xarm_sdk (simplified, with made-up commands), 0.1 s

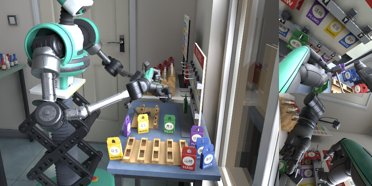R 503 -68 230, 78 55 -29, -40 81 44, 18, tips 14 24 125, 15 70 126, 7 44 74, -10 40 66, -22 39 59. L 531 -54 147, 33 -90 -28, -91 -39 17, 0, tips 16 -38 124, 17 -54 125, 7 -44 67, -10 -42 59, -21 -40 54. Base. Camera 528 -1213 583, -11 94 -33, 99 11 0
right.set_servo_cartesian([503.4, -68.4, 230.1, 124.0, 58.3, 154.7])
right.set_gripper_position(157)
right.move_thumb(14.4, 24.0, 124.7)
right.move_index(14.9, 69.9, 125.6)
right.move_middle(6.5, 43.5, 74.1)
right.move_ring(-9.6, 40.3, 65.6)
right.move_little(-21.5, 39.1, 59.3)
left.set_servo_cartesian([531.5, -54.3, 146.6, 148.9, -70.9, -37.3])
left.set_gripper_position(0)
left.move_thumb(15.7, -37.6, 124.2)
left.move_index(16.6, -54.0, 125.4)
left.move_middle(6.7, -44.4, 66.7)
left.move_ring(-10.2, -41.8, 59.3)
left.move_little(-21.5, -40.2, 54.1)
base.move(0.0, 0.0, 0.0)

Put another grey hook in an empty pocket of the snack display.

right.set_servo_cartesian([510.7, -87.7, 203.2, 123.6, 45.9, 150.8])
right.set_gripper_position(155)
right.move_thumb(14.5, 23.8, 124.7)
right.move_index(14.6, 69.4, 125.6)
right.move_middle(6.5, 43.7, 73.7)
right.move_ring(-9.6, 40.0, 65.5)
right.move_little(-21.4, 39.2, 59.3)
left.set_servo_cartesian([531.5, -54.3, 146.7, 148.9, -70.9, -37.3])
left.set_gripper_position(4)
left.move_thumb(16.6, -41.7, 123.0)
left.move_index(17.3, -49.8, 124.0)
left.move_middle(6.7, -44.3, 66.0)
left.move_ring(-10.2, -41.8, 59.2)
left.move_little(-21.1, -40.2, 54.3)
base.move(0.0, 0.1, 0.0)
